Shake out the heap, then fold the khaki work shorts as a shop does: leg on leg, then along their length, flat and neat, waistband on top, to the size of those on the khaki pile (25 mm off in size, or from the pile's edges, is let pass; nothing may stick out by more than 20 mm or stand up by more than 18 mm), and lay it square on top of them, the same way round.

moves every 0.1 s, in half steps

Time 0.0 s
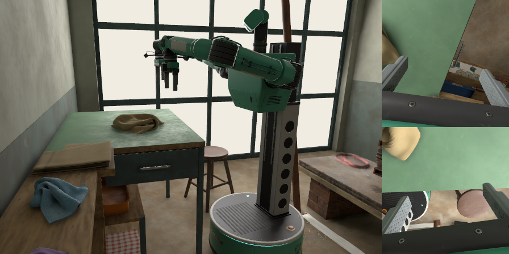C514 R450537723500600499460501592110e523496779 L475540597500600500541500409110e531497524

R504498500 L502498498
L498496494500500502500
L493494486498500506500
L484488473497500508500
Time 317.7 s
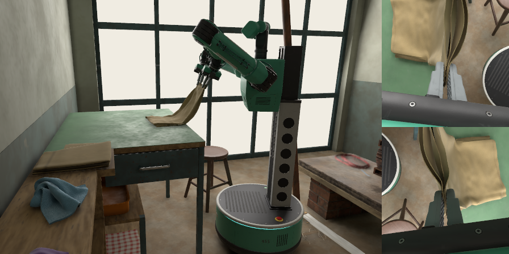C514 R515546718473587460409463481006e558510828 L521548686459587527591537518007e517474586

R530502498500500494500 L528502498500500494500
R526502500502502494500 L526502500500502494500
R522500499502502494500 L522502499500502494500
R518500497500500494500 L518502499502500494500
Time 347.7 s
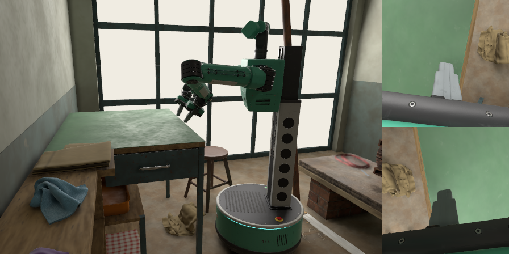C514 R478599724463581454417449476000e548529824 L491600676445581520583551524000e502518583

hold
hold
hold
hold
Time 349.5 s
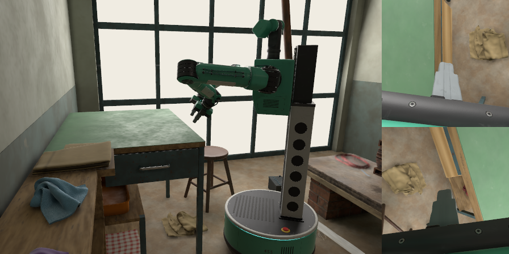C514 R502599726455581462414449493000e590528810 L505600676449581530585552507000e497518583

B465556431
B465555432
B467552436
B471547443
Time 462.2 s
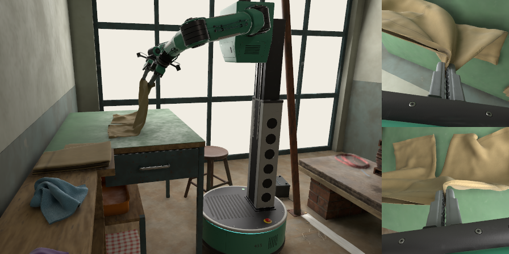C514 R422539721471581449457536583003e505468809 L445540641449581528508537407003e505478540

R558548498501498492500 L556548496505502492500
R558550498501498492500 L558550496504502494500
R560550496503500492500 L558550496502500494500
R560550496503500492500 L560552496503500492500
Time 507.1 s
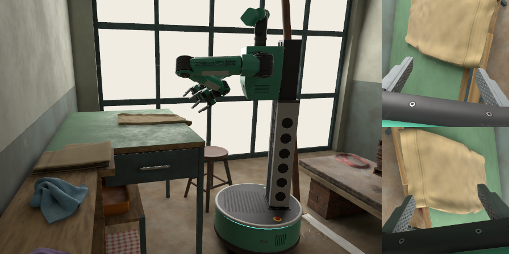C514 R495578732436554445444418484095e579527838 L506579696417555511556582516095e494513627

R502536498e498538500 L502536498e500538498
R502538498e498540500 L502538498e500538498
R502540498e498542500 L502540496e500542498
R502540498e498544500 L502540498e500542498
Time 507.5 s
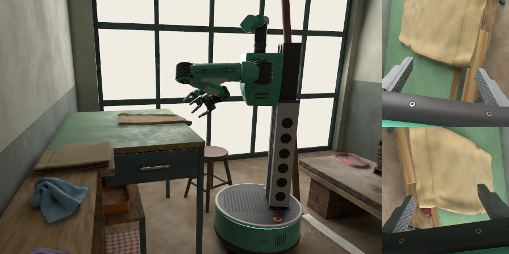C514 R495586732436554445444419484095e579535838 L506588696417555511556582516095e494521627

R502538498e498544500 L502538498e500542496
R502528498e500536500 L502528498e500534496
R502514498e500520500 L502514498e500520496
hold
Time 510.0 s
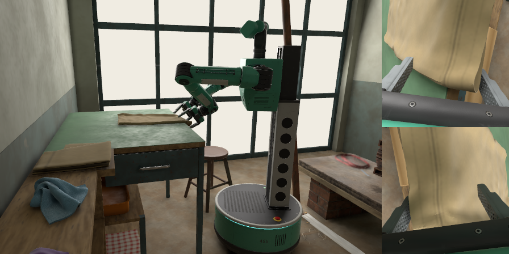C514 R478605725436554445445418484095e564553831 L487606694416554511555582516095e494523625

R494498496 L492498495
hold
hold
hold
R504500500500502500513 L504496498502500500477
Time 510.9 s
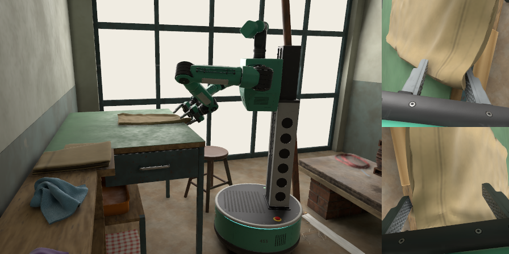C514 R479606726436554446445418484108e564553831 L488604694417554511555582516048e494521624

R510504501 L510484501e502486506
R508508501 L510486501
R506510500 L510488501500500500484
R506510500 L508488501
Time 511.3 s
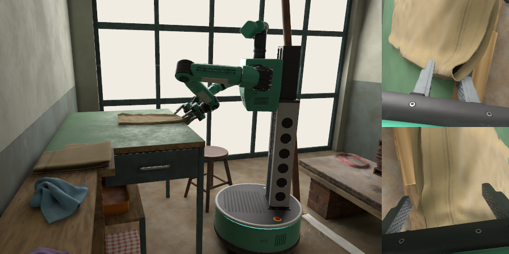C514 R480608726436554446445418484108e566555831 L490601695417554511555582516032e494519625

R504508498 L506488500
R504504498 L506488500
L504488500
L498492498
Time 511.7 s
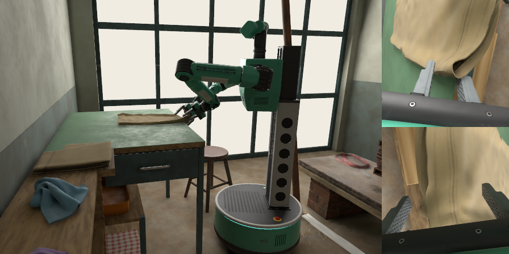C514 R481609726436554446445418484108e566555831 L490599695417554511555582516032e494518625

L494494496
L492496493
L492498495500500500468
L496500498
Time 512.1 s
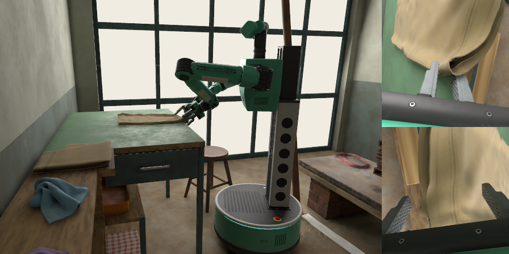C514 R481609726436554446445418484108e566555831 L489599695417554511555582516021e494517624

L502504498
L508508501
R500498498 L510510501
R498498498 L510508501
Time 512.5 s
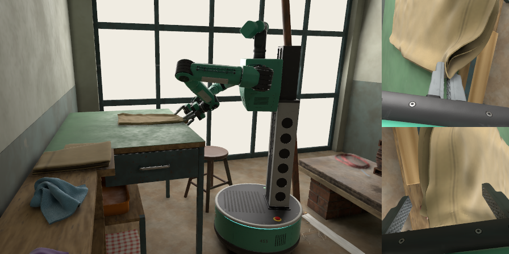C514 R481609726436554446445418484108e566555831 L490601695417554511555582516005e494518625

R494498496 L510504501
R490498495 L508500501
R488498493 L508496501
R486498493 L506492498
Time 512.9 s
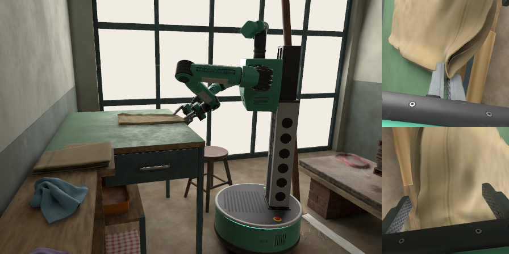C514 R478609725436554446445418484108e564555830 L491601695417554511555582516005e494519626

R486498495 L506490498
R488498495 L504492498
R492498495 L504494500
hold
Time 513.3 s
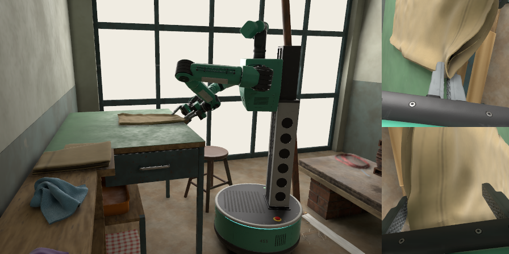C514 R476609725436554446445418484108e562556829 L491600696417554511555582516005e494519626

hold
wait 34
R504494498502500502490
R506490498
R510486501500500500500
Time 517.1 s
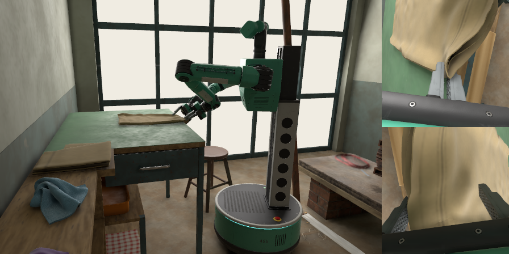C514 R476608725435554446445418484098e563556829 L491600696417554511555582516005e494519626

R512482501
R512480501
R512480501500500500478
R512482501
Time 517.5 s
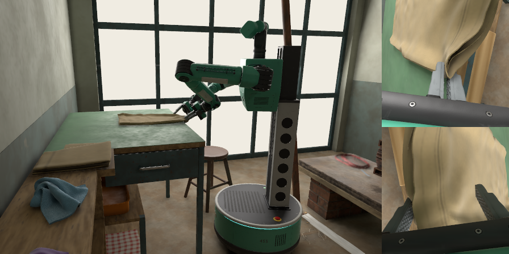C514 R479605725435554446445418484078e564553831 L491600696417554511555582516005e494519626

R512482501
R510482501
R510484501500500500478
R508484501
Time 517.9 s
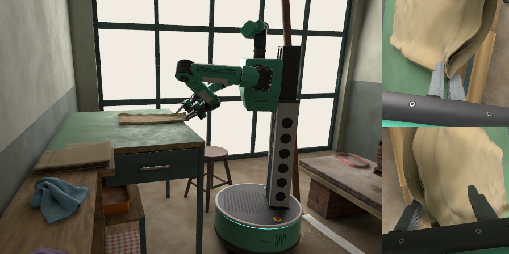C514 R481602726436554446445418484056e566551832 L491600696417554511555582516005e494519626

R504484500
R502486498
R502488498502500502484
R502488498
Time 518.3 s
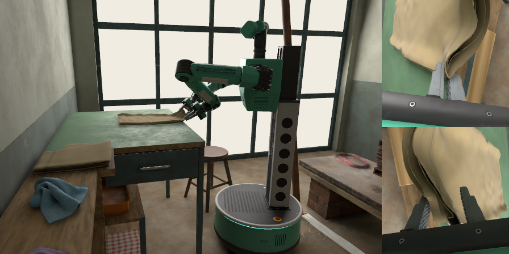C514 R481599726435554446445418484038e566550832 L491600696417554511555582516005e494519626

R502488498500500500500
R500488498e494486502
R500490498
R498492496
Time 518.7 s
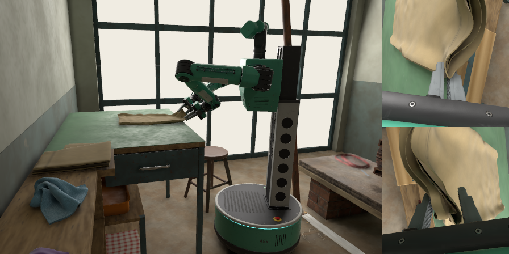C514 R481597726435554446445418484038e566548833 L491600696417554511555582516005e494519626

R496494496
R492494495
R494494496
R496496496
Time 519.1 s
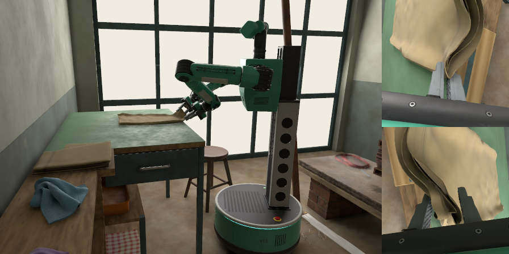C514 R479596726435554446445418484038e564548832 L491600696417554511555582516005e494519626

hold
hold
hold
hold
hold
hold
hold
hold
hold
hold
hold
R502498498
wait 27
R506496498500500500495
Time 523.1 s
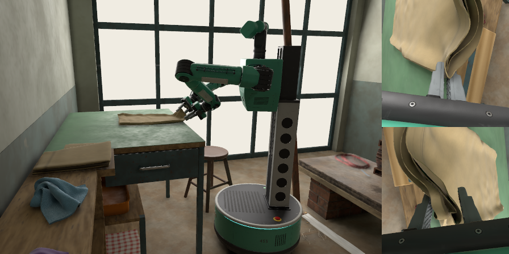C514 R479596726435554446445418484038e564548832 L491600696417554511555582516005e494519626

R510494501
R512490503
R514490503500498500500
R514490501
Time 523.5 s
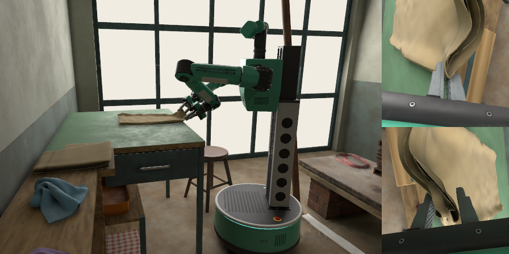C514 R482595726436554445445418484033e566546833 L491600696417554511555582516005e494519626

R510492501
hold
hold
R502498498
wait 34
R506502498500500500489
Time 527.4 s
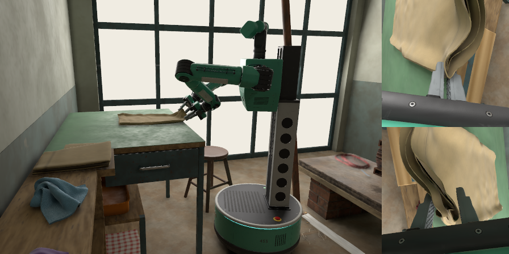C514 R482594727436554445445418483033e567546834 L491600696417554511555582516005e494519626

R510506499500502500490
R510508499500502500490
R508508499500500500490
R508506501500500500491
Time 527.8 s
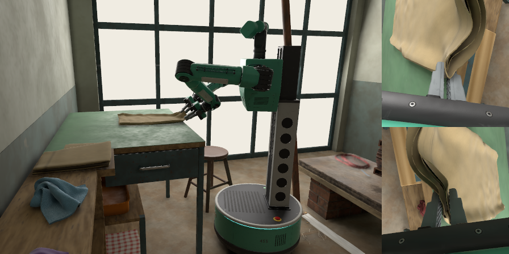C514 R484596727436554446445418484009e568547834 L491600696417554511555582516005e494519626

R508506501500500500494
R506504500500500500495
R506504500
hold
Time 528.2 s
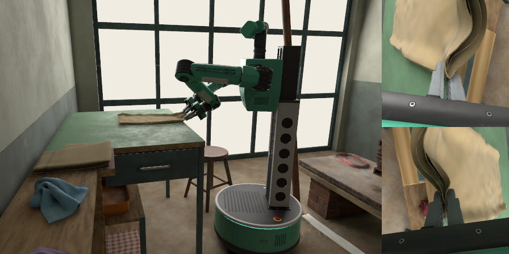C514 R485598727436554446445418484007e569548834 L491600696417554511555582516005e494519626

hold
hold
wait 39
R506492498 L506492498
R510484501 L510486501
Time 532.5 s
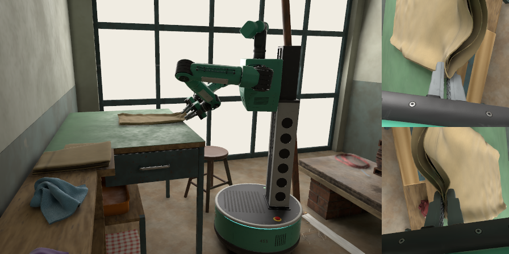C514 R486597727436554446445418484007e569547834 L492599696417554511555582516005e494518626

R516474503 L518476501
R522466503 L524470504502500498500
R524458504500500498500 L526462504
R524452504 L524458504
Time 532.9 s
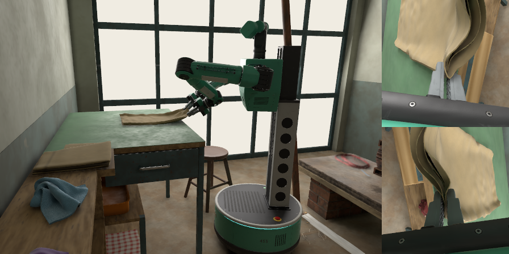C514 R490590729436555446444419484007e573544836 L496592697417555512556581517005e494516626

R520452503 L522456503e505472508
R516452503500500498500 L520456503500500498500
R510452501502500494500 L516456503500500494500
R508452501505500490500 L512456501503500490500
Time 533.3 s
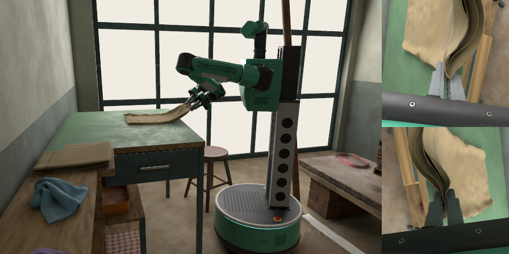C514 R493580730438557446442421483007e575538838 L500583698419557512558579517005e495510626

R506452498505500488500 L510456499505500486500
R506450500503500486500 L510452499505500486500
R506446500503500486500 L510450501505500486500
R506446500505500486500 L510448503505500486500
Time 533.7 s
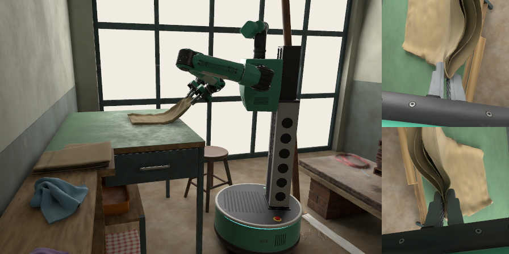C514 R494569730444564448434427481007e574532838 L502573698425565514566572520005e496505619

R506448498505500486500 L508448501503500488500
R504448498505500486500e482470495 L506450498503500488500e508470468
R502448498505500488500e480470493 L506450498505500486500e508472464
R500446498505500488500 L504448498505500486500
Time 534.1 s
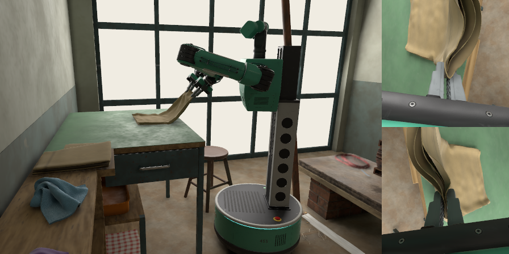C514 R495559730451571450427435478007e571526837 L503563699432571516573565522005e498499613

R500446498505500486500 L502448498505500486500
R500446498505500486500 L502448498505500486500
R498448498505500486500 L502450498503500486500
R498454498503500486500 L502454498503500486500
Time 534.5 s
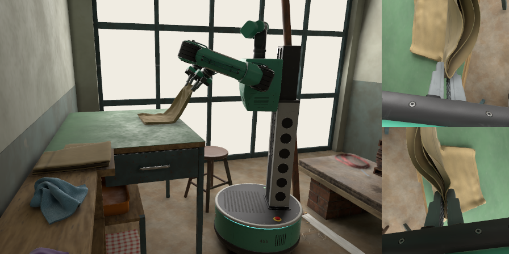C514 R494548730459578452421443476007e566521835 L503552699439578518579556524005e499495606

R500462498503502486500 L502464498505500486500
R502472498505502486500 L504474498505500486500
R506482498505500488500 L508482499503500488500
R512488501503500490500 L512488501503500490500
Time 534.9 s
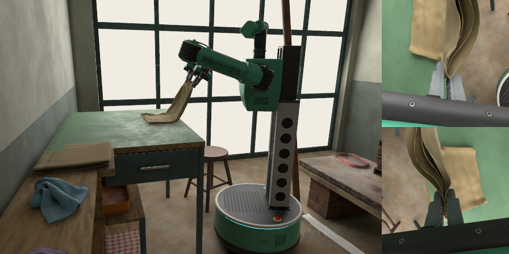C514 R495543730466582454416452476007e562518833 L503547699447582520584548525005e500494602

R520494503503500492500 L520494503503500492500
R526494506503500492500 L524496506503500492500
R530496506505500490500e506492502 L530496506503500490500
R532496506505500490500e510490505 L532494506503500490500
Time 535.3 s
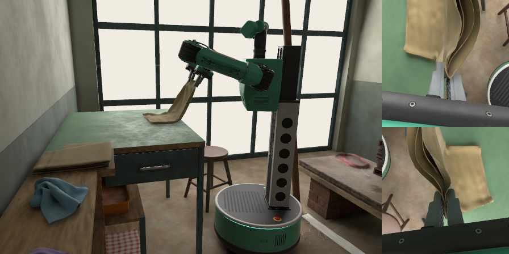C514 R500542732471585456413458475007e563517833 L508547701452585522587542526005e500495603

R534496506503500490500 L532496506503500490500
R534494506503500490500 L532496506503500490500
R530494506503500490500 L530494506505500490500
R526492506503500490500 L526494504503500492500e502496506
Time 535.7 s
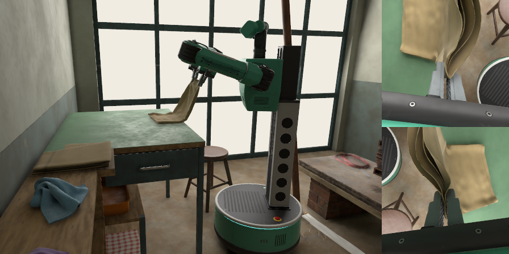C514 R506542733477588457410464474007e565516834 L514546702458588524590535527005e499495605

R524492504503500492500 L522492503503500492500
R522490503502500494500 L520490503502500494500
R520488503502500496500 L518488503502500496500
R516488503502500496500 L518490501500500496500
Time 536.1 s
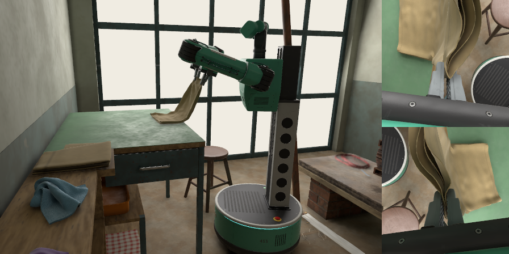C514 R510540735481589459409468474007e567515834 L518544703461589525591532527005e500494606

R514490501502500496500 L514490501500500494500
R510492499502500494500 L510492501502500496500
R506494498
hold
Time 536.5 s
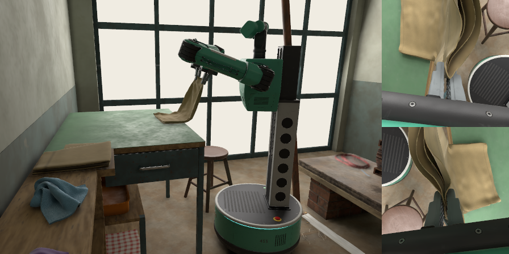C514 R512539735483590460408471473007e567514834 L519543704463590525591530528005e500493607

L504498498500500498500
L504498498
hold
hold
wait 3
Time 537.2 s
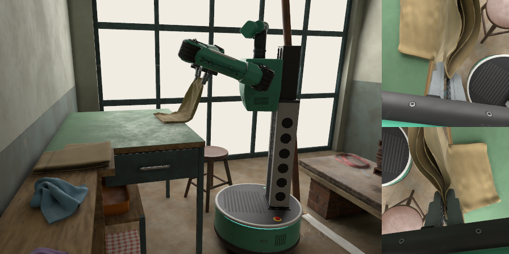C514 R512539735483590460408471473007e567514834 L520543704464590525592529527005e500494607

R492496493500500498500 L492498493500500498500
R481494487502500494500 L481496487502500494500
R465494480503500492500 L467494480503500492500
R456492475503498492500e450482473 L458492475503502492500
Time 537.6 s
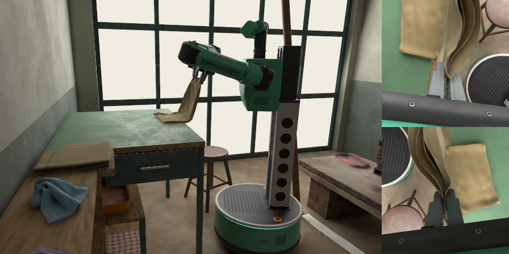C514 R506538732487591460407475473007e561513832 L514543701468591526593525527005e500496602

R454492475503500492500 L455492477503502492500
R457492477504500494500 L461494477502500494500
R465496480502500494500 L469494478502500494500
R473498480502500494500 L475496478502500494500
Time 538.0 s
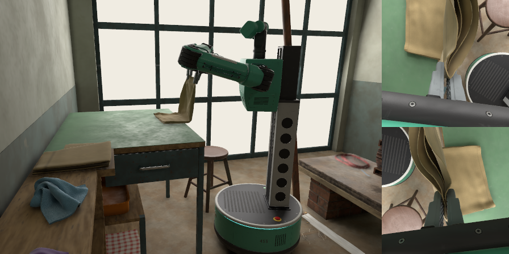C514 R497537728492592462406480472007e551510826 L506542697473592528594520527005e500501593

R477498476502500494500 L479496477502500494500
R482496473502500496500 L482498475
R484496473502500496500 L484498473500500494500
R488498475502500494500 L488498475500500494500
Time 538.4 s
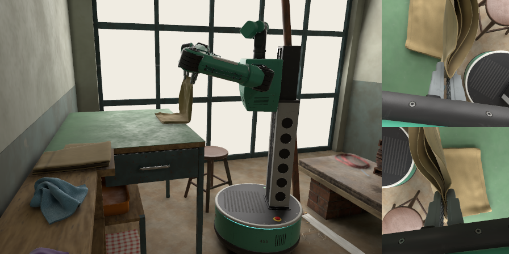C514 R493537723496593463405484472007e544509820 L502542692477593529595516527005e501504586

R493498480502500494500 L493498482502500494500
R497498488500502496500 L497498488502500494500
R500496494500500498500 L501496492
R502498498500500498500
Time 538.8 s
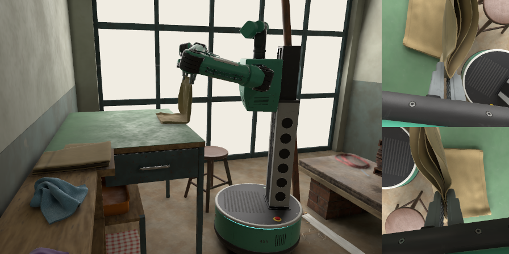C514 R492537721498593464405487472007e541508818 L501542690479593530595512528005e502506583

hold
hold
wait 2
R502496498
hold
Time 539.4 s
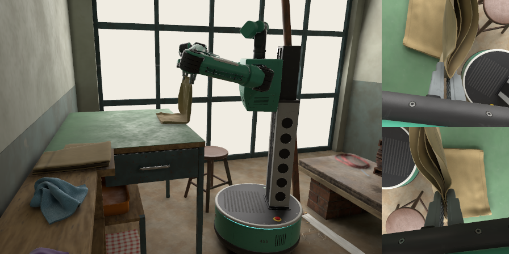C514 R492537721499593464405488472007e541508817 L501542690479593530595512528005e502506583

hold
hold
hold
hold
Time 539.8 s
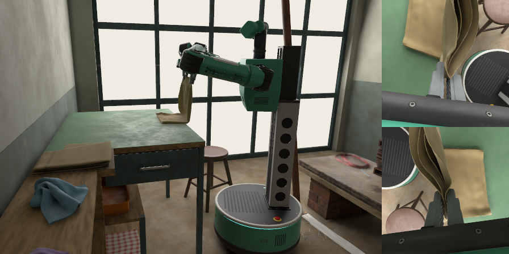C514 R492537721499593464405488472007e540508817 L501542690479593530595512528005e502506583

hold
hold
hold
hold
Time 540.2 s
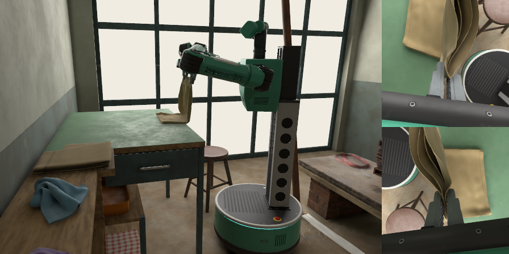C514 R492537721499593464405488472007e540508817 L501542690479593530595512528005e502506583

hold
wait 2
R494500496502500496500 L494500496502500496500
R482502493503500490500 L484502493503500490500
R467506486505500488500e466494468 L469506488503500488500
